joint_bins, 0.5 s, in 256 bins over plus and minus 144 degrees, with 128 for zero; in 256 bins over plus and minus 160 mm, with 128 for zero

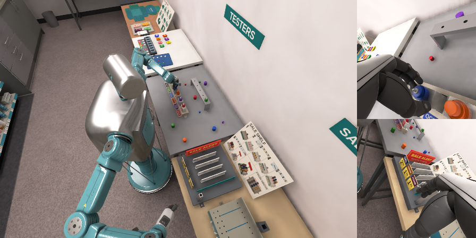R joints 124 116 -114 108 113 -80 -67, 280 -484 188, 0 0 -100, 51 86 0, 96, tips 15 -12 123, 21 106 124, 4 106 125. L joints 125 106 -147 137 30 -94 118, 272 489 96, 0 0 -100, -22 -98 0, 35, tips 15 -22 124, 24 -72 125, 6 -72 126. Torso joints 342. Base. Camera 355 -535 1114, -4 56 -83, 100 4 -2

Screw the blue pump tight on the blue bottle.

128 128 128 128 128 128 128 255 128 128 128 128 128 128 128 128 128 124 128 131 128 128 130 127 58 128 122 128 128 134 128 128 135 128 127 128 128 128
